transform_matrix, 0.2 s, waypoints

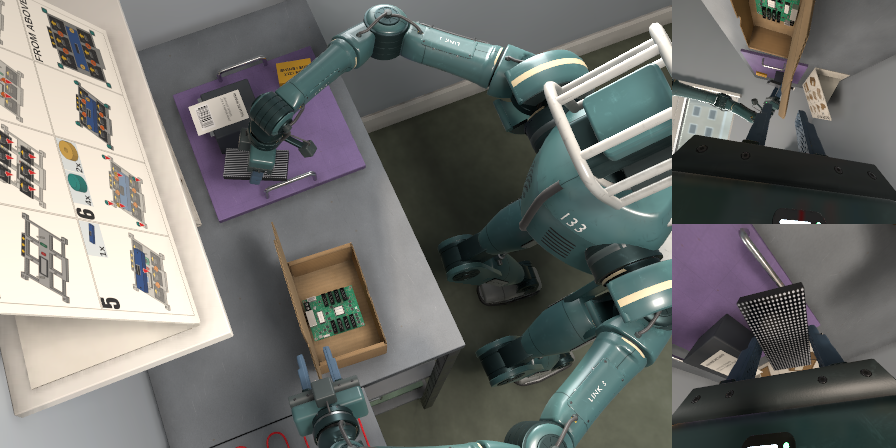R 599 -306 954, 24 -10 -96, 35 94 -1, 64. L 601 141 1086, -1 -88 -47, 100 0 -2, 34. Base. Camera 594 409 2301, -7 -37 -93, -95 30 -4
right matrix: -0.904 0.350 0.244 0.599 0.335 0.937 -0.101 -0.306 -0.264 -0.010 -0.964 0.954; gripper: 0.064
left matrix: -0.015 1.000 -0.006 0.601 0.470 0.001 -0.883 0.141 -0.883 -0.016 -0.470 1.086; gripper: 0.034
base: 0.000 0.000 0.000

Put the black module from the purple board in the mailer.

right matrix: -0.441 0.891 0.113 0.527 0.859 0.455 -0.234 -0.211 -0.259 -0.006 -0.966 0.961; gripper: 0.058
left matrix: -0.009 1.000 -0.005 0.601 0.472 0.000 -0.882 0.141 -0.882 -0.010 -0.472 1.085
base: 0.001 0.000 0.000
